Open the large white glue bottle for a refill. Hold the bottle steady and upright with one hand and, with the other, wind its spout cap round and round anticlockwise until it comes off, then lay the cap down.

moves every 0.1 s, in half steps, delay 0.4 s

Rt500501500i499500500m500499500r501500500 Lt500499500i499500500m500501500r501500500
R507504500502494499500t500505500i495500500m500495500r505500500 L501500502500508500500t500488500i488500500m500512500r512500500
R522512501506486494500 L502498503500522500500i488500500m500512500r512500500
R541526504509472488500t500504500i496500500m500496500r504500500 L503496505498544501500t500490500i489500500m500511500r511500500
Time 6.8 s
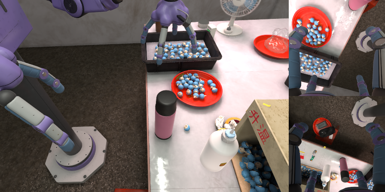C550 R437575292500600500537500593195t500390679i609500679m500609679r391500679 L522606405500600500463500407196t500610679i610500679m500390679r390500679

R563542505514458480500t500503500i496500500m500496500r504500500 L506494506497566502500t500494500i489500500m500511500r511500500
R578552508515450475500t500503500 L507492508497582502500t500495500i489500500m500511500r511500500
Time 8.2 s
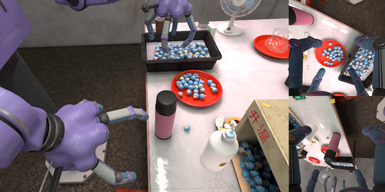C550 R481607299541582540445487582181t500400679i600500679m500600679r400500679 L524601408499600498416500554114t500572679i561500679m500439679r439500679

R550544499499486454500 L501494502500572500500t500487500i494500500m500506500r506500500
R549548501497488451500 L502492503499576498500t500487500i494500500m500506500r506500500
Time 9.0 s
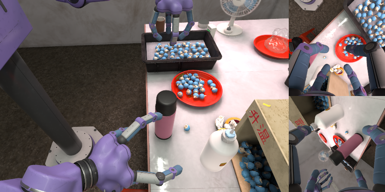C550 R502625300572547551433529568181t500400679i600500679m500600679r400500679 L524598409499600498510502600066t500544679i541500679m500459679r459500679

R544564509492520466500 L502492503500592500500
R545566511491522468500 L502492503500590500500
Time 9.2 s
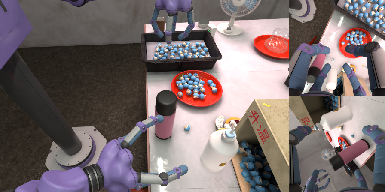C550 R507631301580535549440542568181t500400679i600500679m500600679r400500679 L525597410499600498542502591066t500545679i541500679m500459679r459500679

R551560512492522475500 L502490503499586498500
R554556513491520480500 L502492503499582498500
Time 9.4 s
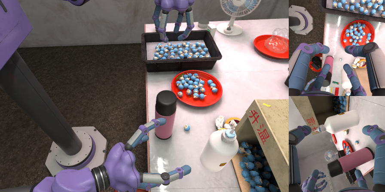C550 R513638302589521541454554571181t500400679i600500679m500600679r400500679 L525596410499600499577501564065t500542679i542500679m500458679r458500679

R556548513491518484500 L502492503501582497500
R556540516492516486500 L502492503502588499500
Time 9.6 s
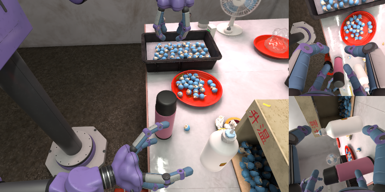C550 R517643303592514536463559572181t500400679i600500679m500600679r400500679 L525595411499600499590501543065t500542679i542500679m500458679r458500679

R553528520491512489500 L502492503500592500500
R541518515493508492500 L502492503500586500500
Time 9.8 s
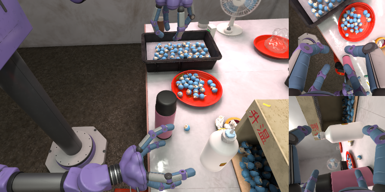C550 R524650305596506527475565572181t500400679i600500679m500600679r400500679 L525594411499600499600501506065t500542679i542500679m500458679r458500679

R527508510496506498500 L502492503500574500500
R512504505 L501494502500554500500
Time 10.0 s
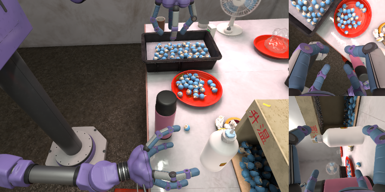C550 R529653306597503523481568571181t500400679i600500679m500600679r400500679 L525594411500600500598500481065t500542679i542500679m500458679r458500679

R504500502500502500500 L501496502499532498500
L501500502500514500500
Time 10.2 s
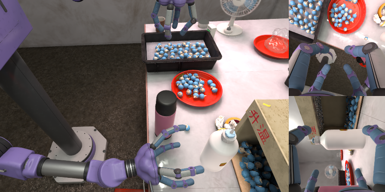C550 R534655308598500520485570570181t500400679i600500679m500600679r400500679 L526593412500600500587500450065t500542679i542500679m500458679r458500679

L500500500500504500500
hold
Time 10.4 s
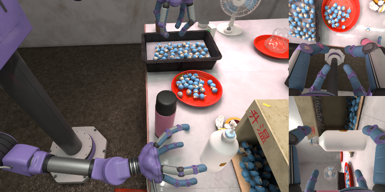C550 R535656308598500519486571570181t500400679i600500679m500600679r400500679 L526592412500600500574500432065t500542679i542500679m500458679r458500679

hold
R514502501
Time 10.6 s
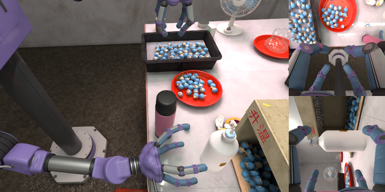C550 R535656308598500519487571570181t500400679i600500679m500600679r400500679 L526592412500600500569500428065t500542679i542500679m500458679r458500679

R533504504t500508500i494500500m500494500r506500500
R552506509t500513500i488500500m500488500r512500500
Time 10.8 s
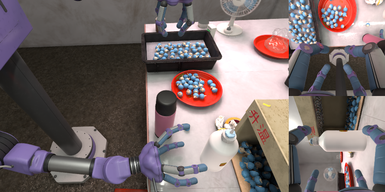C550 R535656308598500519487571570181t500400679i600500679m500600679r400500679 L526592412500600500569500428065t500542679i542500679m500458679r458500679

R564510511t500509500i493500500m500493500r507500500
R572510512t500502500i495500501m500495501r505500501
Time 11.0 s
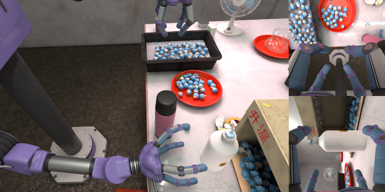C550 R538656308598500519487571570180t500400679i600500679m500600679r400500679 L526592412500600500569500428065t500542679i542500679m500458679r458500679

R572510512t500496500i496500500m500496500r504500500
R566508510t500498500
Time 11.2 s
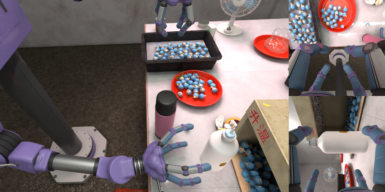C550 R542657309598500519487571570168t500407679i595500679m500595679r405500679 L526592412500600500569500428065t500542679i542500679m500458679r458500679

R557508511t500502500
R543508507i497500500m500497500r503500500
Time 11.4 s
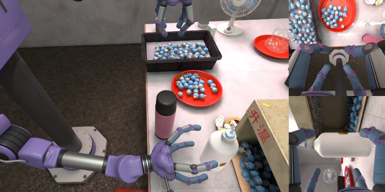C550 R551658311598499519487571570161t500410679i591500679m500591679r409500679 L526592412500600500569500428065t500542679i542500679m500458679r458500679

R528506505t500510501i487500501m500487501r513500501
R514502501t500502500i496500500m500496500r504500500
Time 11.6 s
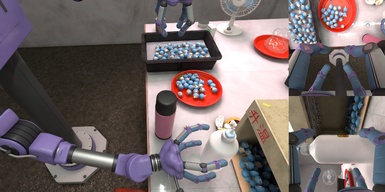C550 R558658312598499519487571570160t500408679i588500679m500588679r412500679 L526592412500600500569500428065t500542679i542500679m500458679r458500679

Ri504500500m500504500r496500500
hold
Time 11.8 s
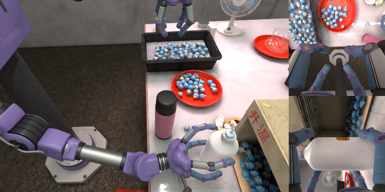C550 R562659313598500519487571570156t500411679i586500679m500586679r414500679 L526592412500600500569500428065t500542679i542500679m500458679r458500679

Rt500504500i496500500m500496500r504500500
Rt500507500i496500500m500496500r504500500
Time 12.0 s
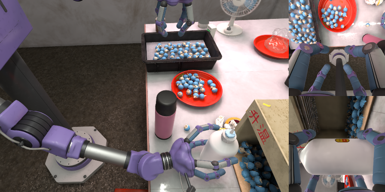C550 R563659313598500519487571570145t500415680i580500679m500580679r420500680 L526592412500600500569500428065t500542679i542500679m500458679r458500679

hold
Rt500504500i496500500m500496500r504500500
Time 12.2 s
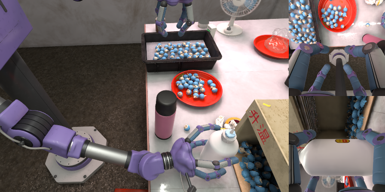C550 R564659313598500519487571570154t500413679i586500679m500586679r414500679 L526592412500600500569500428065t500542679i542500679m500458679r458500679

Rt500501500
Rt500501500
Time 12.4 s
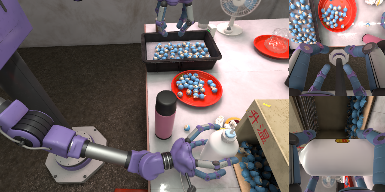C550 R564659313598500519487571570143t500419679i582500679m500582679r418500679 L526592412500600500569500428065t500542679i542500679m500458679r458500679

Rt500503500i501500500m500501500r504500500
Rr499500500
Rt500499500
Rt500504500i491500500m500491500r509500500
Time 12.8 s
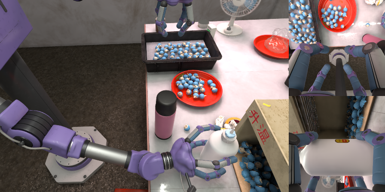C550 R564659313598500519487571570139t500421679i580500679m500580679r421500679 L526592412500600500569500428065t500542679i542500679m500458679r458500679

Rt500511500i481500499m500481499r519500499
Rt500517499i475500498m500475498r526500498
Ri478502498m502478498r522498498
Ri481504498m504481498r519495498
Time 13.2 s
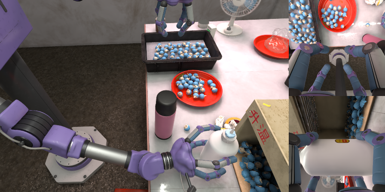C550 R564659313598500519487571570136t500422679i578499679m499578679r423501679 L526592412500600500569500428065t500542679i542500679m500458679r458500679

Rt500514499i482505498m505483498r518494498
Rr518493498
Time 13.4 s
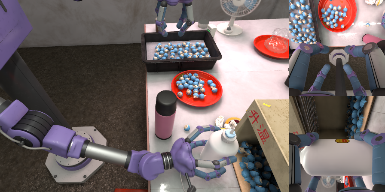C550 R563659313598500519487571570129t500424679i573497679m497573679r428503679 L526592412500600500569500428065t500542679i542500679m500458679r458500679

Ri482506498m506483498
R498498501
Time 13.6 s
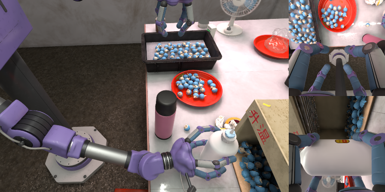C550 R564659313598500519487571570128t500425679i573497679m497572679r428503679 L526592412500600500569500428065t500542679i542500679m500458679r458500679

R495488499500498500500m507483498r518492498
R486476496
R465462495500494500500i482507498r518490498
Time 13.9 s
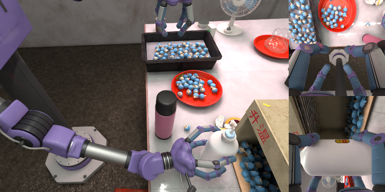C550 R563659313598500519487571570128t500425679i572497679m497572679r428503679 L526592412500600500569500428065t500542679i542500679m500458679r458500679

R439456494500490500500
R417456493499488498500m508483498r517489498
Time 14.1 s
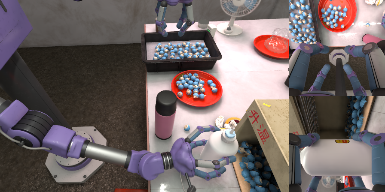C550 R563659314598500519487571570128t500425679i573497679m497572679r428503679 L526592412500600500569500428065t500542679i542500679m500458679r458500679

R404462494501486497500
R397470498502482499500
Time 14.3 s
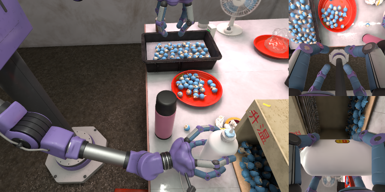C550 R561656313598500520486571569128t500425679i573497679m498572679r428503679 L526592412500600500569500428065t500542679i542500679m500458679r458500679

R396476500502480499500i482508498m509483498r517488497
R395482506501480497500
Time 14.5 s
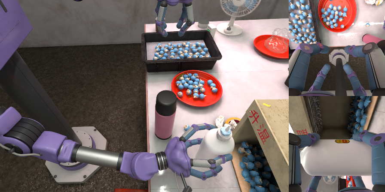C550 R554651312597501523483571569128t500425679i573498679m498572679r428502679 L526592412500600500569500428065t500542679i542500679m500458679r458500679

R396484512501480497500
R397488518499478498500m510483498r517487498
